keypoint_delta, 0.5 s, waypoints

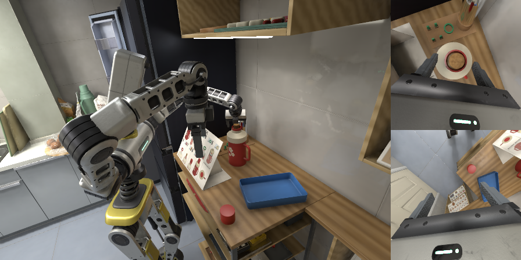R -19 314 525, 0 100 0, 11 0 99, 110. L 180 538 1061, 10 87 49, 98 0 -20, 82. Base. Camera 1630, -5 46 89, 99 12 0

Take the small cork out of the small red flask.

R500500500 L502530507501499500501500501 B500500500
